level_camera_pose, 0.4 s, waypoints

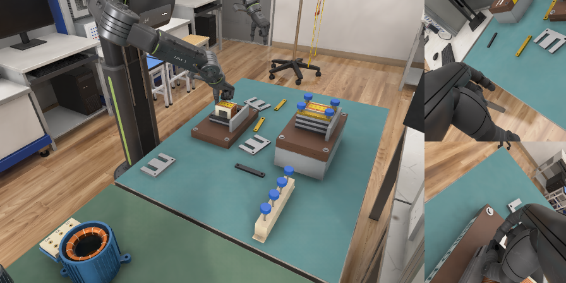R 16 557 1004, 0 99 -12, 53 10 84, 5, tips 14 27 91, 16 51 92, 5 38 53, -9 35 47, -18 34 43. L 193 435 1370, 0 100 0, -59 0 81, 47, tips 13 1 104, 13 -80 105, 5 -37 62, -8 -34 55, -18 -32 50. Base. Camera 617, -2 58 81, 100 3 0
R504639501500599488553510584005t500500500i500500500m500500500r500500500l500500500 L548609593500600500441500581047t500500500i500500500m500500500r500500500l500500500 B500500500

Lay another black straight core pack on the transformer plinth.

R504640500500599487558511581000t502519489i503482487l500501500 L548609593500600500441500581046i499500500
